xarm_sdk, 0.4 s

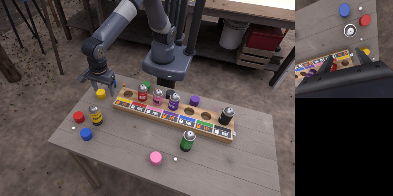R 547 -124 204, -1 0 -100, 1 -100 0, 74. Base. Camera 1019 262 820, -62 -23 -75, -37 93 2
arm.set_servo_cartesian([547.3, -124.1, 204.1, -179.9, 0.4, 0.4])
arm.set_gripper_position(572)
base.move(0.0, 0.0, 0.0)

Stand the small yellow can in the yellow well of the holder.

arm.set_servo_cartesian([598.9, -164.8, 165.6, -180.1, 0.1, 0.3])
base.move(0.1, 0.1, 0.0)
